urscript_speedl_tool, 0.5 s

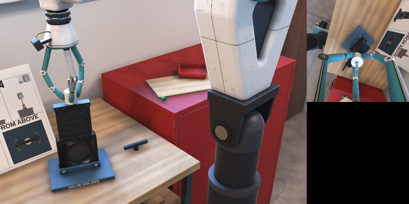R -233 436 871, 0 100 -1, -53 1 85, 25, tips 0 -17 198, 10 11 199, -25 5 199. Camera 691, 0 46 89, 100 1 0

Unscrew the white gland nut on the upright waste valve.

speedl(in_tool([-0.004, -0.005, 0.001, 0.01, 0.00, -0.57]), a=5)
rq_move(241)
set_thumb([0.000, 0.000, 0.000])
set_index([0.000, 0.000, 0.000])
set_middle([0.007, 0.009, -0.001])
